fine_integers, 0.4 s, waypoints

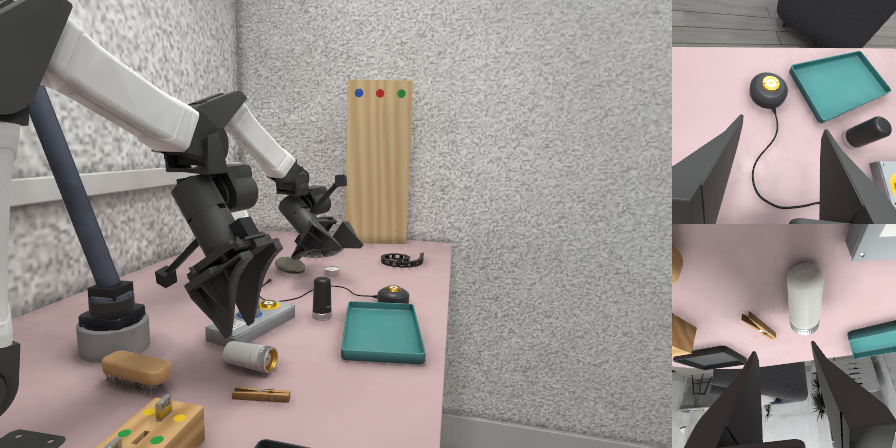R 215 -33 75, 56 -16 -81, 18 98 -7, 51. L 303 352 105, 71 -44 -55, -46 -88 11, 75. Camera 455 -573 317, -19 97 -18, 98 19 2
21541,-3348,7532,2008,25197,-1546,5100,30345,35196,10521,24643,-5342,12726,7500

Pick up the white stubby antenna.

19459,-1397,6395,2102,24991,-1893,5100,30344,35198,10521,24644,-5342,12726,7500
